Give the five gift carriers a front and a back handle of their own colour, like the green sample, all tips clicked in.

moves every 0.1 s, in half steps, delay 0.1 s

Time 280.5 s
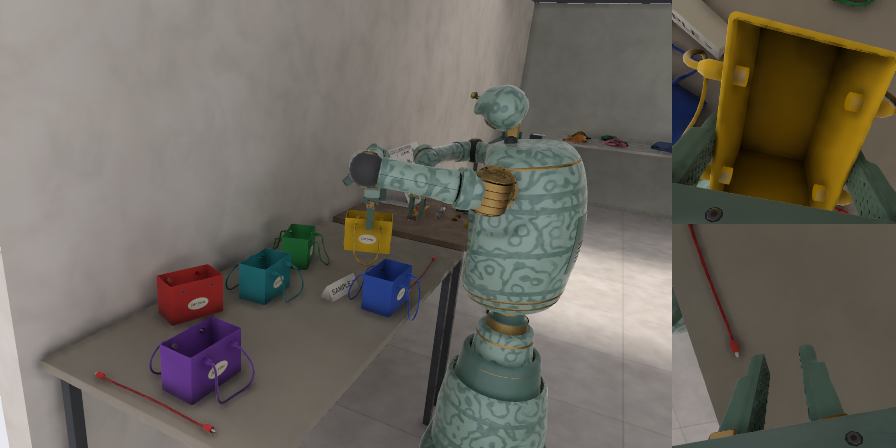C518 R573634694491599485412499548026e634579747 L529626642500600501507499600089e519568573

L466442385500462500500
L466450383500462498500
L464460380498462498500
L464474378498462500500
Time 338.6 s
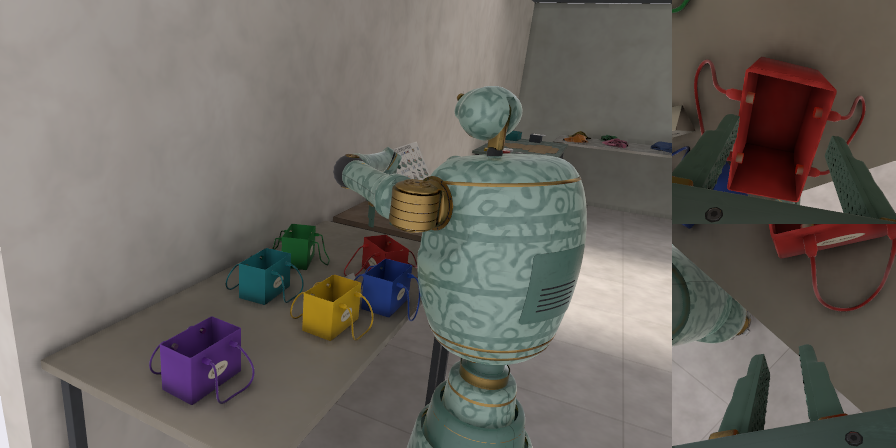C518 R586634646485599493455500590026e664593661 L541632657500600500591500542085e509574592

hold
hold
L500502498
L500502496
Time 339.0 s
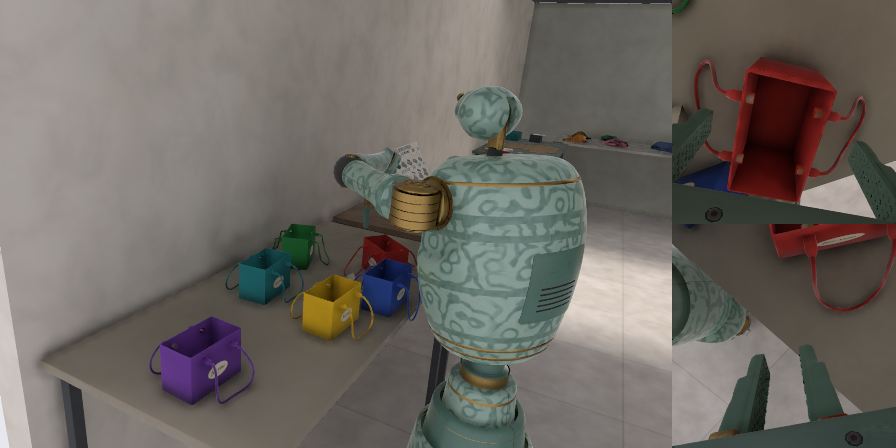C518 R586634646485599493455500590026e664593661 L541632657500600500591500542110e509574592

L504506492
L509510484
L515520469500498500500
L520532461e477526489
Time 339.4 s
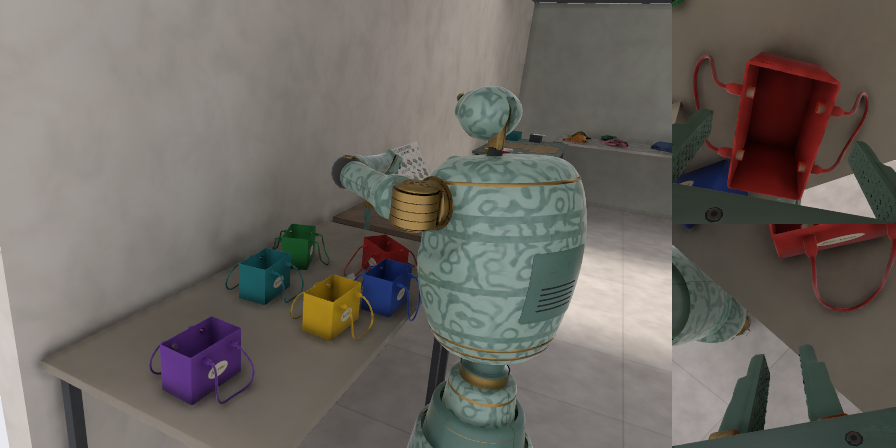C518 R586634646485599493455500590026e664593661 L543634654500600500590500543110e507574591

L518546465
L513554477
L505558488
L502560494
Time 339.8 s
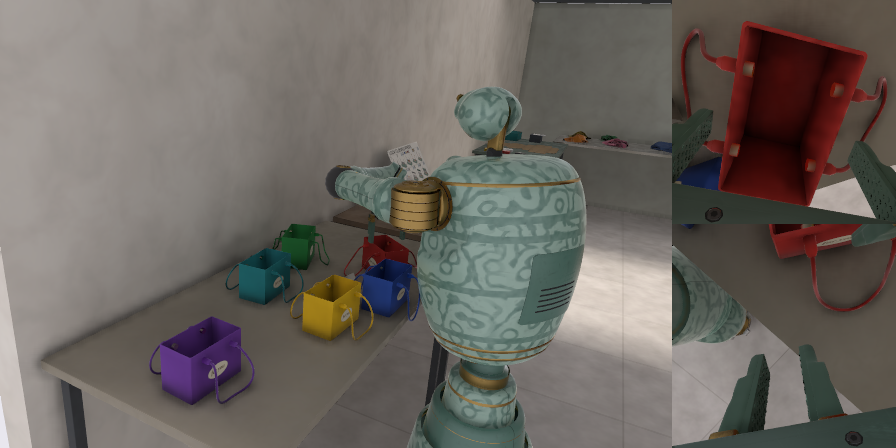C518 R586634646485599493455500590026e664593661 L546644648500600500590500543110e504581589

L500544500
L500528500
L500514500
hold
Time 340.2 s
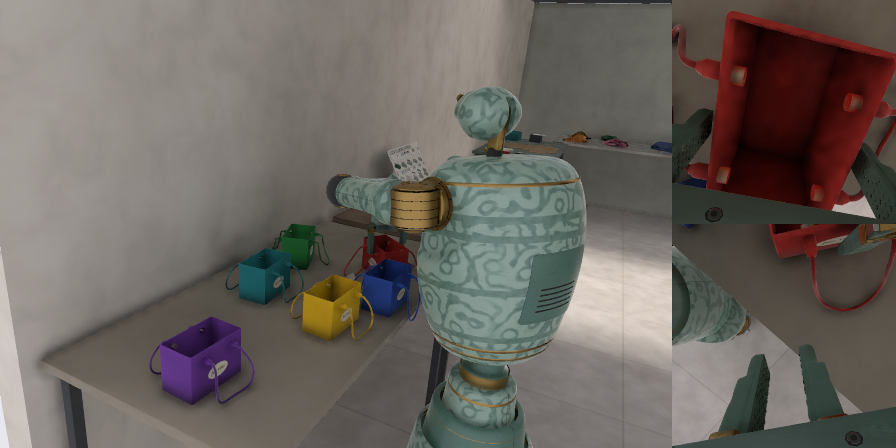C518 R586634646485599493455500590026e664593661 L546652648500600500590500543110e504587589

hold
L500502498500500500497
hold
hold
L500500500500500500497
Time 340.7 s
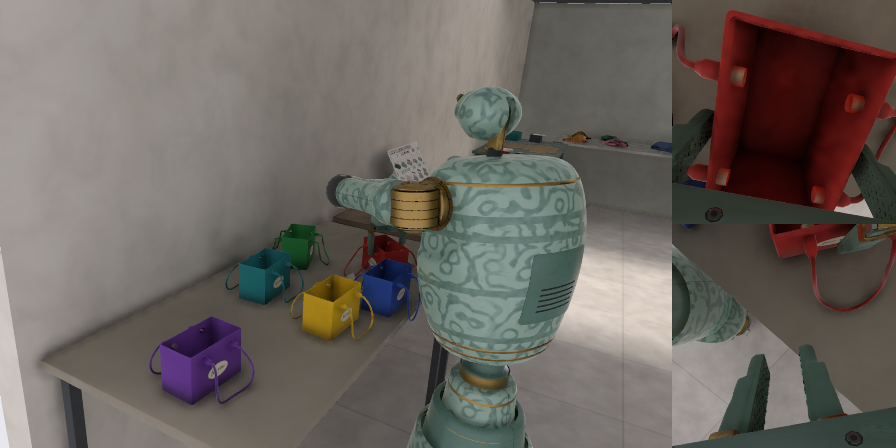C518 R586634646485599493455500590026e664593661 L546652648500600500590500543107e504587589

hold
L502500498500500500497
L502502498
L500502500500500500497
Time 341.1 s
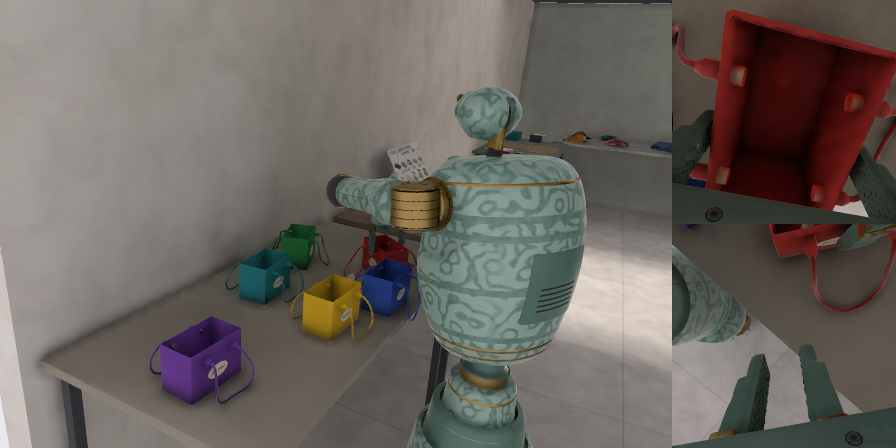C518 R586634646485599493455500590026e664593661 L546652648500600500590500543101e505587589

hold
L500502498500500500497
hold
L500502500500500500497
